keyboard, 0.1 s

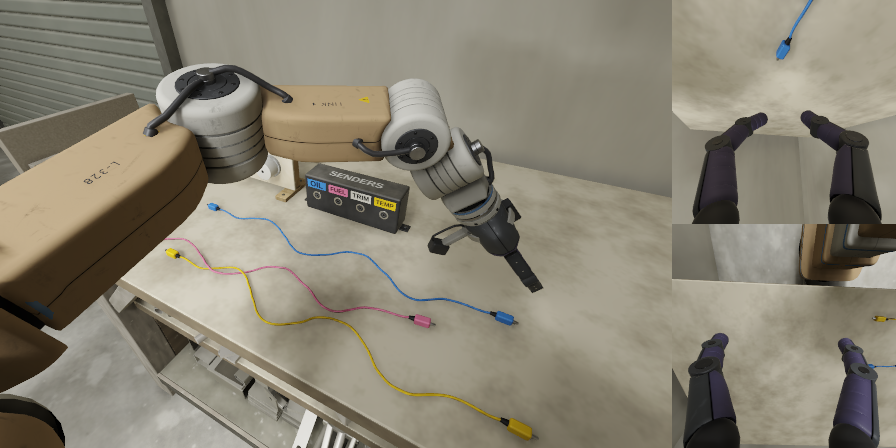R 486 276 14, 0 100 0, -88 0 47, 126, tips 0 -74 146, 0 74 147. L 285 356 344, 66 75 1, -1 0 100, 38, tips 0 28 146, 0 -27 146. Base. Head 28 38. Camera 494, 0 62 79, 100 0 0

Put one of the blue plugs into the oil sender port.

L> f8 x1
